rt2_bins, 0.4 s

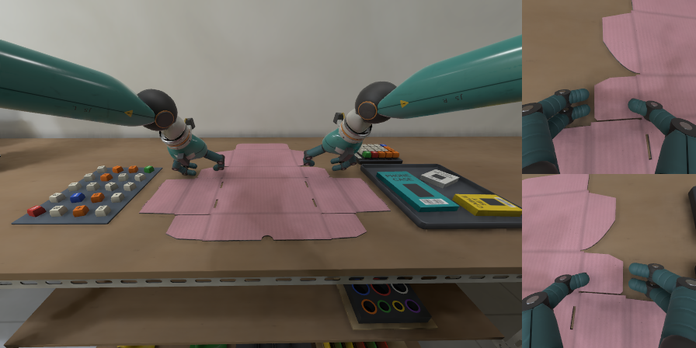R 710 -175 29, 58 15 -80, 11 -99 -10, 51, tips 0 -35 134, 12 34 135, -12 34 135. L 705 161 17, 58 -13 -80, -8 -99 11, 50, tips 0 34 134, 12 -34 136, -12 -33 135. Base. Head 0 28. Camera 199 0 271, 88 0 -47, 0 -100 0

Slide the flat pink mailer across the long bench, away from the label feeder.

0 130 129 126 128 128 128 144 128 128 128 128 128 128 128 128 128 129 128 127 128 128 128 143 128 128 128 128 128 128 128 127 128 128 128 128 128 128
